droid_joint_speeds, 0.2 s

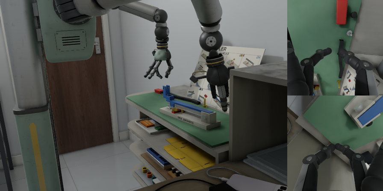R joints 103 43 -120 107 -66 -8 86, 538 -261 896, 17 -7 -98, 41 91 0, 0, tips 0 -8 145, 23 103 129, 0 7 147, -23 100 132. L joints 107 51 -125 99 -67 7 -33, 524 346 906, -1 0 -100, 98 19 -1, 16, tips 0 19 145, 23 -99 132, 0 -15 146, -23 -97 134. Torso joints 754. Base. Camera 30 -1125 1203, 24 94 -25, 96 -26 -6

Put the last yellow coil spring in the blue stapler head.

[-0.02, -0.05, 0.03, -0.15, -0.10, 0.01, 0.28, 0.90, 0.000, -0.059, 0.003, 0.000, 0.000, 0.000, 0.000, 0.056, 0.000, 0.000, 0.008, -0.012, 0.00, 0.00, 0.00, 0.00, 0.00, 0.00, 0.00, 0.86, 0.000, 0.000, 0.000, 0.000, 0.000, 0.000, 0.000, 0.000, 0.000, 0.000, 0.000, 0.000, 0.000, 0.000, 0.000, 0.00]
